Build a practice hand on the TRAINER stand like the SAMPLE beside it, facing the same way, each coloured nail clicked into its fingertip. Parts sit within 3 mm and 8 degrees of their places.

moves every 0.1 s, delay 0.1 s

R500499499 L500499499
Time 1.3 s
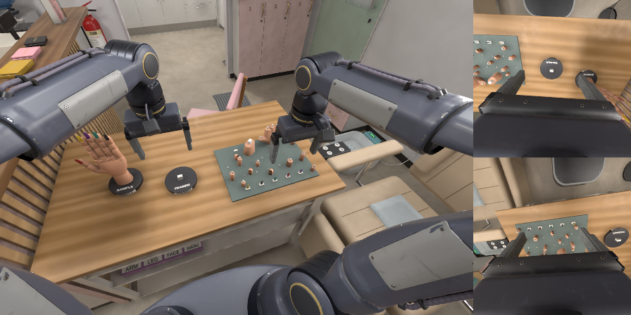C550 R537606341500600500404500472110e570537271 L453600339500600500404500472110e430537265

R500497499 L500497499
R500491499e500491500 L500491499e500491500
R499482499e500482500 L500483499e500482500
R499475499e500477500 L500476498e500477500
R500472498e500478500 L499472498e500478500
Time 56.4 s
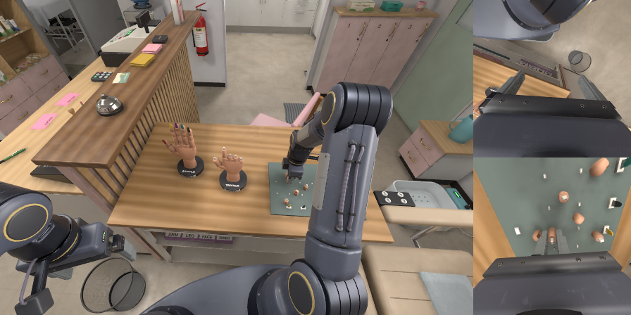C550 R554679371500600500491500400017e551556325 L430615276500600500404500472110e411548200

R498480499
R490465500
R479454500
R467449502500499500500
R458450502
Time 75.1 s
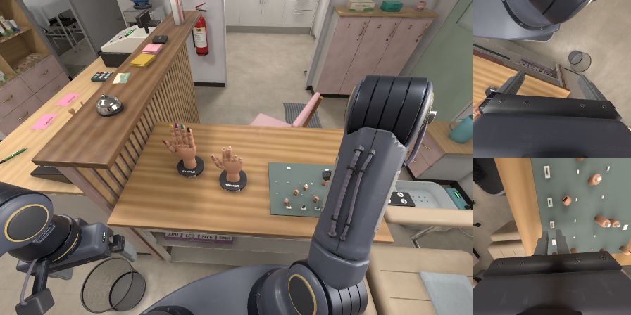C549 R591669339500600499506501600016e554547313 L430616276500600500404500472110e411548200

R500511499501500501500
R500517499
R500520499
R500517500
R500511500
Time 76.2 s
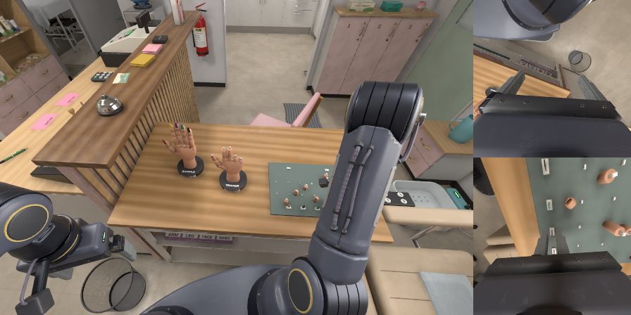C549 R591679339499600500506500600016e558552319 L430616276500600500404500472110e411548200

hold
hold
hold
R500491499
R498480499
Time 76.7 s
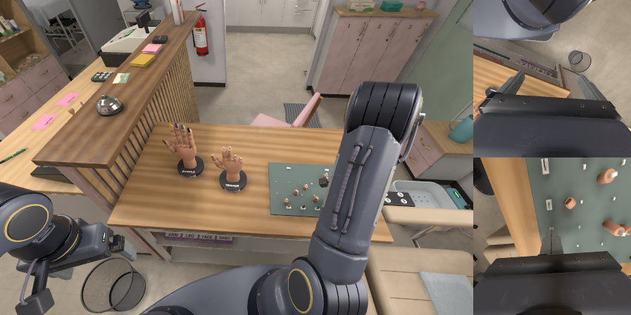C549 R591679339499600500506500600001e558552319 L430616276500600500404500472110e411548200

R488467502
R477459506e470477473
R462459510
R450462513
R442465516
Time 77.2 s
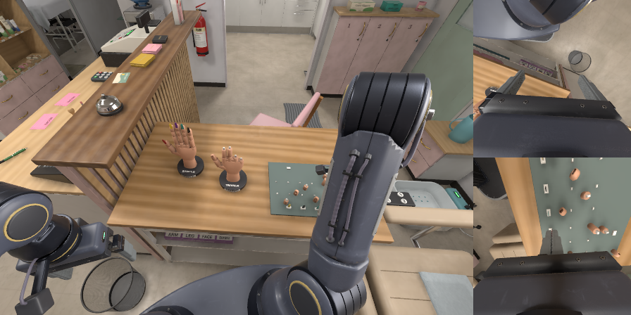C549 R581662342499600500506500600001e547542307 L430615276500600500404500472110e411548201

R441470516
R440474517
R439475517
R439477517
R437478517500500500500
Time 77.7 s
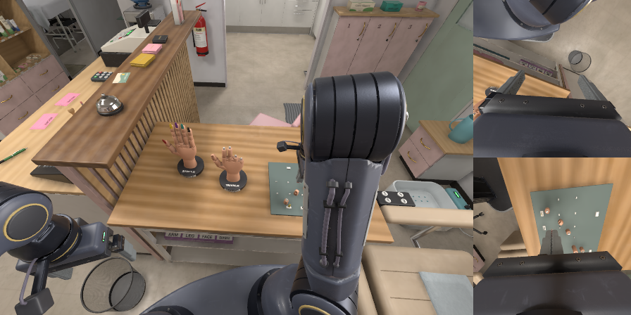C549 R550646351500600500506500600001e528538295 L430615276500600500404500472110e411548200

R439480517500501498500
R439481518500501496500
R439483518500500494500
R439484518500500493500
R439486517499500492500e457525504
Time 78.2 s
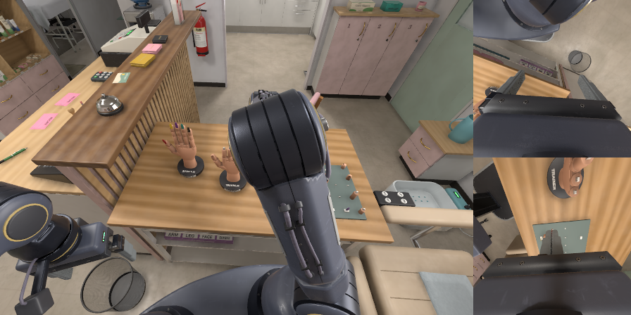C549 R516635361506600500507500600001e508542291 L430615276500600500404500472110e411548200

R439487518499500493500e460528508
R439490519500500494500
R443494518500500496500
R450501515500500498500
R463507512
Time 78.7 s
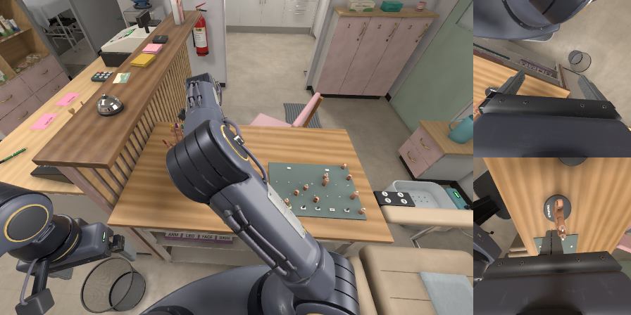C549 R483630371519598499507500600001e488557296 L430616276500600500404500472110e411548200

R481511508
R496511504
R502507501
hold
hold
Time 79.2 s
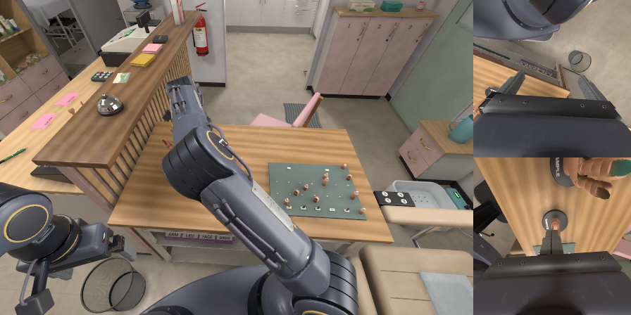C550 R473635374519598499508500600001e484565301 L430616275500600500404500472110e411548200

hold
hold
hold
R503499499
hold
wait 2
